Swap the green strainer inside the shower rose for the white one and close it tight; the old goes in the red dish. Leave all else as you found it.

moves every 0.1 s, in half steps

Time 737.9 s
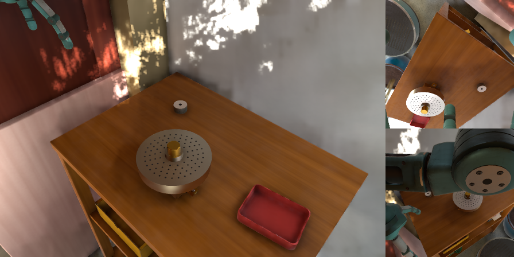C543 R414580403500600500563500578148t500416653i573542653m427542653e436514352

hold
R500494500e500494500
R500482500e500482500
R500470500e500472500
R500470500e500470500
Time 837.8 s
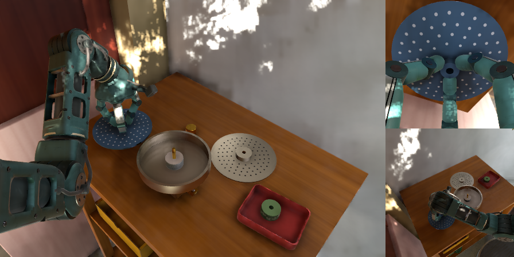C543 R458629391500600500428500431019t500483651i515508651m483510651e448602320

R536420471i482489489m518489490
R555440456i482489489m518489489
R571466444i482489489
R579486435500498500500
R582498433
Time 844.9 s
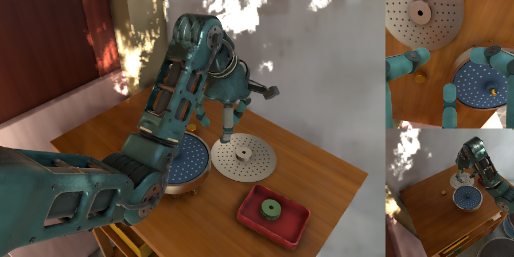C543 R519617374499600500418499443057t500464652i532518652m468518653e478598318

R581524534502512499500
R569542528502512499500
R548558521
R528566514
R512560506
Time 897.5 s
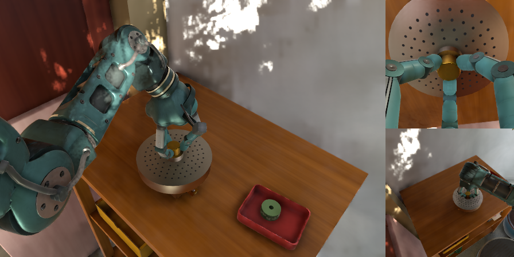C543 R492622363500600500400500497023t500480651i516509651m482510652e458568297

R501500502500588500500
R501500502500588500500m534480474
R503500500500588500500
R503500500498582501500
R503500500498552501500
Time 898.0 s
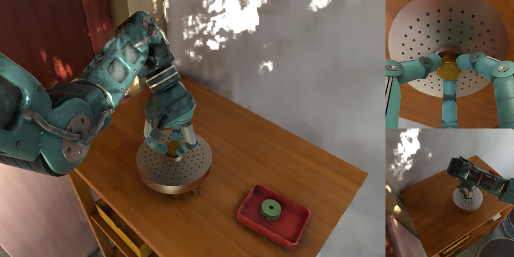C543 R492622363500600500427500568023t500480651i516509651m482510652e462561311

hold
hold
hold
R502500499500500500500
hold
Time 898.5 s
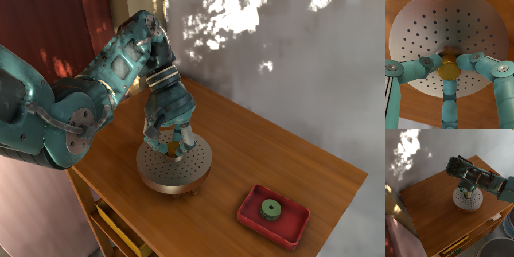C543 R492622363501600500430501571022t500480651i516509651m482510652e462560312

hold
hold
R502500499501496502500t500516493i480489488m522487487
R504500499501492502500t500503499i496498499m504497499
R504500499500488503500t500499500i501500500m499500500
R503500498500478503500t500499500i501500500m499501500
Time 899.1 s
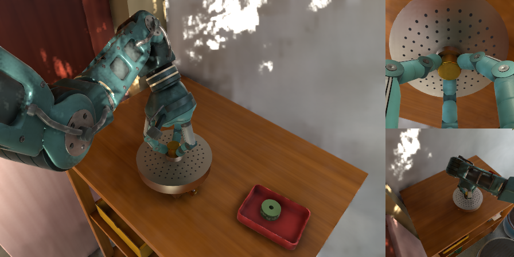C543 R492622363500600499427500568026t500479652i517510652m481511652e462561312

R502502499501450502500t500498499i501500499m499501499
R502502499501424502500i501501499m499501499
R502500499500412500500t500498500
R500500500502410499500t500499500
R498500501503412500500t500501500
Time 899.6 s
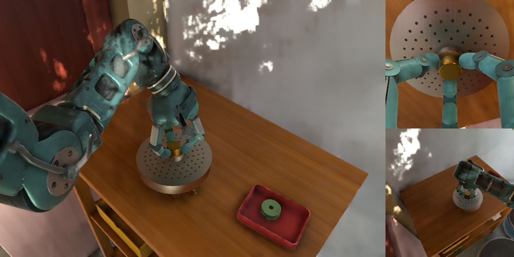C543 R493622363500600499400500508030t500477651i519511651m479512652e459566301

R500500500503412500500t500501500
R500500500500412500500t500500501i502501500m499500500
R499500498500412500500t500498501i502501501m499501501
R502500499501412502500i502501501
R502500499503418500500
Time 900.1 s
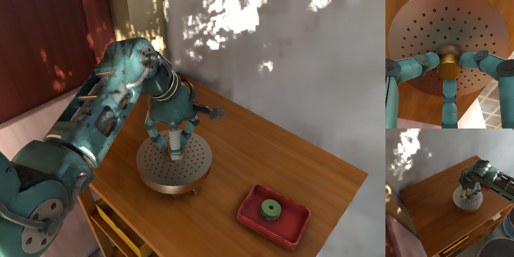C543 R492622363499600499428499431033t500476652i521512652m478513652e458570290

R500500500502450499500
R500500500502482499500t500499500i501501500
Rt500498500
Rt500498501
Rt500502501i498499501m502499500
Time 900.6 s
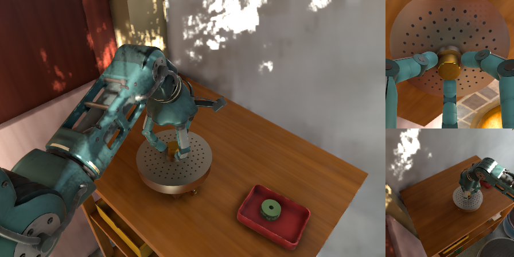C543 R492622363500600500445500416035t500474652i522513652m478513652e458570287

R500500500498504501500t500504501i497498501m504498500
R500500500498506501500t500505500i496498500m504497500
R500500500500512500500t500506500i495497500m504497500
R499502498499522498500t500505498i494496497m506497497
R499502498499548498500t500512494i485491492m515491492
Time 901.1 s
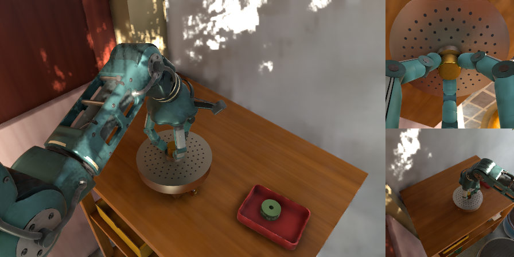C543 R492622363500600500433500425026t500478653i518510652m481511652e458570288

R499502498500574500500t500518490i478488486m522487486
R500500500500586500500t500521489i476486485m524486485
R502500499500586500500t500524487i472484481m528484481
R500500500500488500500t500527484i469482477m531482477
Rt500526485i470483478
